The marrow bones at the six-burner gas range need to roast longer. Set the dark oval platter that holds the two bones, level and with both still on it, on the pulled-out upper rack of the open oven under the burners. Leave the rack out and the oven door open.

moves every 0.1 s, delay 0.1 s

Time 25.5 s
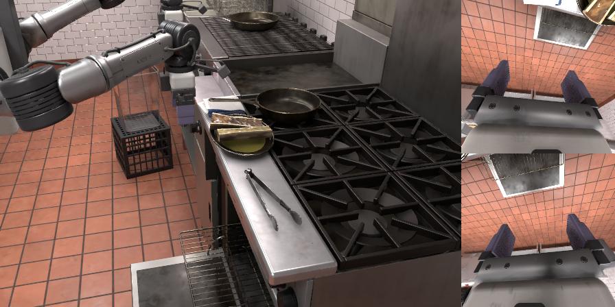C530 R471606492500600500524500403094e413572436 L453597608500600500524500403094e390564659

hold
B500495500
B500482500
B500466500
B500457501
B500457501
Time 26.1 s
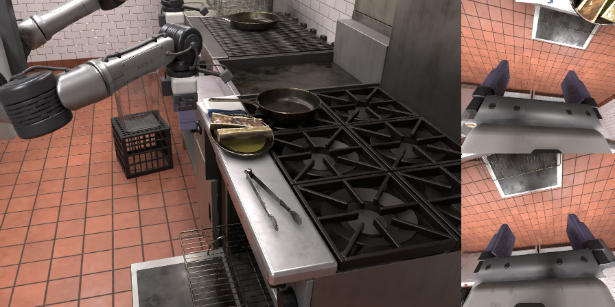C530 R474606483500600500524500403094e415572429 L455597599500600500524500403094e392564652

B500468500
B500486500
hold
hold
hold
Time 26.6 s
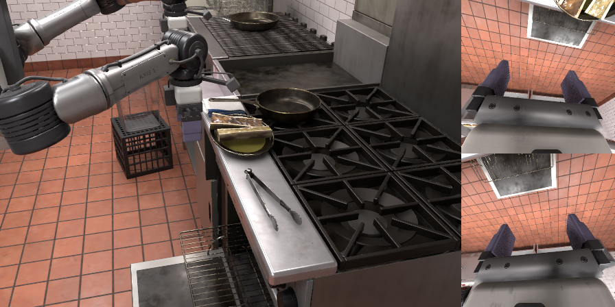C530 R476606472500600500524500403094e418572415 L458597588500600500525500403094e395564638

hold
hold
hold
hold
hold
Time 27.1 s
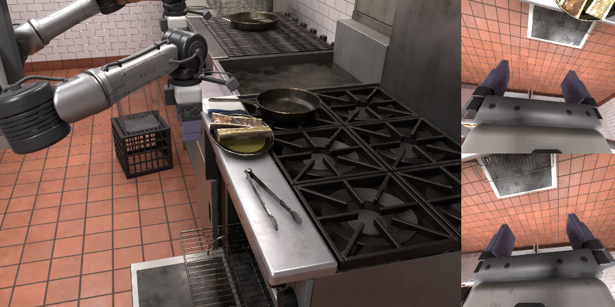C530 R476606472500600500524500403094e418572416 L458597588500600500525500403094e395564639

R501502502498499498497 L501502500502501499497
R501504505495498496489 L501505501506502497489
R502508509491496494500 L502510503511503495500
R503511512487494491475 L503514504515505493475
R504515518483490486500 L504519505520508491500
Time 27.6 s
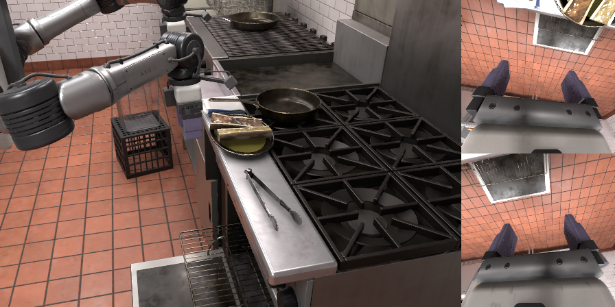C530 R477609475508599490528488405081e419571418 L459601589506599512521510403091e395564638

R506518522480487483478 L505522505525510489468
R506520524480485482500 L505523505527513489500
R506519525480483482480e514494524 L506523504527515489472e505494487
R506518526481481482500e514495525 L506523504526516489500e505495486
R506517527483480482480e514498525 L506522503525517490476
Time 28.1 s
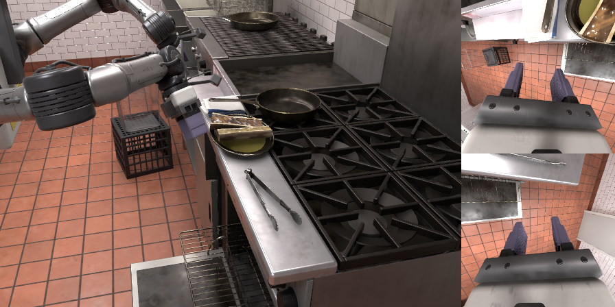C530 R480619487545581463541445427041e427569429 L462613591532580551506553415046e398561632

R506518527484479482500 L506522502524518491500
R506517528484478482481 L506521501523520491481
R506518529485477482500 L506522501523521491500
R506517530487476483500e512515518 L506522500523521491500
R505517530488475483500e511523512 L507522499521522492500e507513495
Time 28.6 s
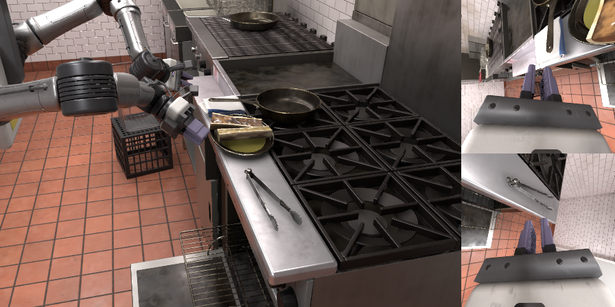C530 R483629503583548471538414466013e434570442 L465625593565544562492585448013e402562626

R504517531489475482500e510533506 L507522498520524492500e506525508
R504518532491475482500e508541499 L505522498519524492500e503535519
R503517531492475483500e504542495 L504522497518523492500e501538522
R502514525494478485500e502533495 L504519497515520493500e497535524
R502511519496483488500e500527495 L504514497511517495500e495528521
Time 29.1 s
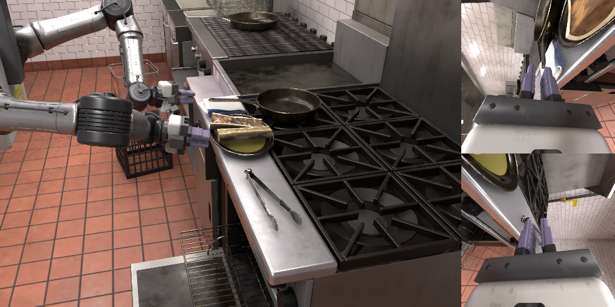C530 R485638520598516509516401497013e439589445 L468638591592513538491599487013e404577631

R502507513498489492500e499518497 L503510499507512496500e495518515
R501504508499493495500 L501506499504507497500e497511508
R501501504499496497500 L500502499502503499500e498506505
hold
L501500500
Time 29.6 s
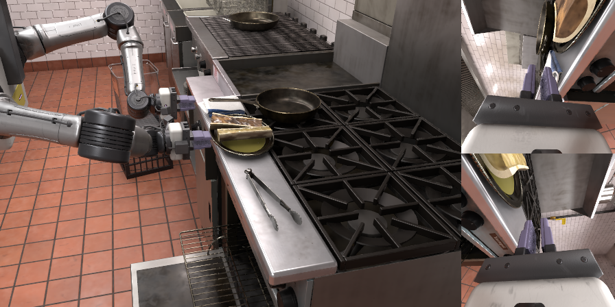C530 R485641526597505524505400502013e439597444 L469641591597505524495600499013e402586638

hold
R500501499
R502503500500500501500 L502503501
R505507500 L504507501500500501500e499510504
R508513501500500502500 L508513502500500502500e498518507
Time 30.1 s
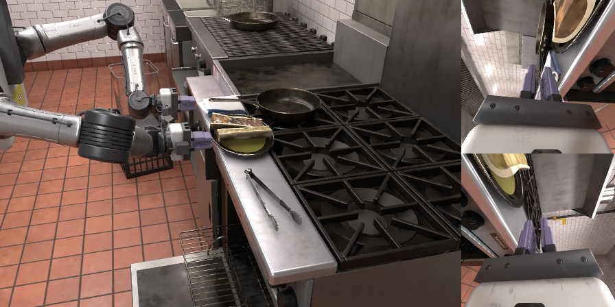C530 R486642525597506524506400502013e439597444 L470642591597506524495600498013e402587638

R511520502500500504500 L511519504499500503500e497526508
R514523503499501504500 L514523504499500504500
R516523502499501504500e502507507 L516523504499500504500e496532507
R517519503e502508509 L517519504e496529506
R517515503500500501500 L515515505500500501500
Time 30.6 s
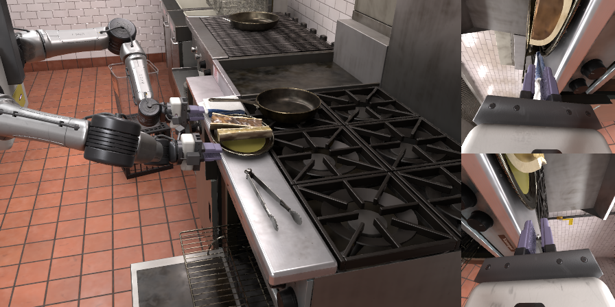C530 R493653527596512524512401502013e440601448 L477653593596512524488599497013e401600641

R515509504 L515508503
R515504503500500499500 L515505503500500499500
R513502503500500498500 L514502503500500498500
R512501503501500498500 L512501503501501498500
R511500503501500498500 L511500503501501497500
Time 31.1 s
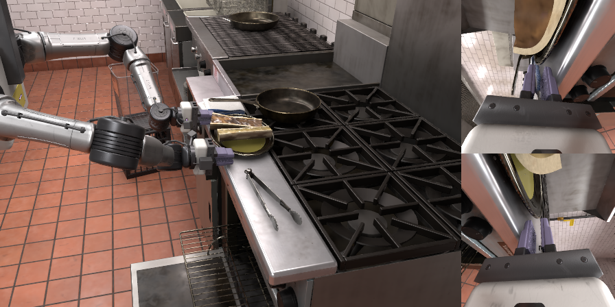C530 R502657529597511524510401502013e441605452 L485657595596510524490599497013e401606639

R511499503500500497500 L511500503500500497500
R510500502500500497500 L510500502500500498500e503501495
R508500501501500498500e501500506 L508500502501500498500e504500494
R505500501 L506500501
R504500501500500499500 L503501501
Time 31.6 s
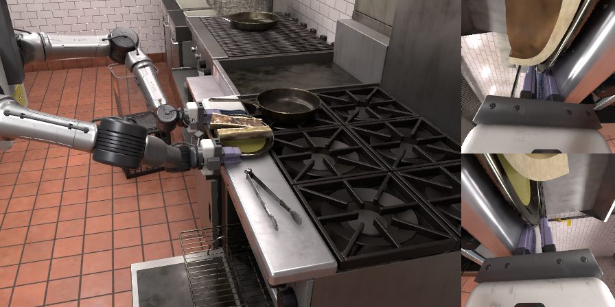C530 R507657530597506524506400501013e442607455 L491657596597506524495600499013e403607637

L501501500
hold
R500500500500500500487 L500501500500500500487
hold
hold
hold
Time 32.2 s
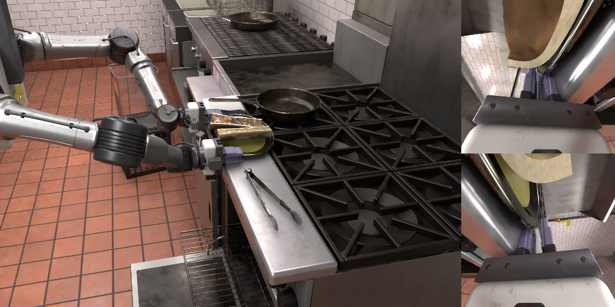C530 R508657530597505524505400501010e442607456 L491657597597505524495600499012e403607636

hold
hold
L500500500
hold
R500500501
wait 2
R500499501 L500499500499500499500
R499497500 L499498500
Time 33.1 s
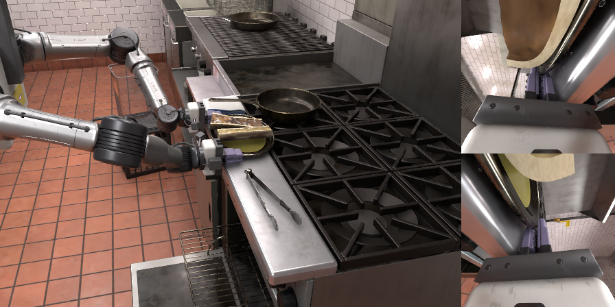C530 R508657530597505524505400502004e442607456 L491657597597505524495600500004e403607636

R495495500502500499500 L496496499499500498500
R492493498502500498500 L492493498
R486493497502500498500 L485492496499499497500
R479493495502500498500 L479492495
R471494493502500498500e497498488 L472494493500500497500e496497507
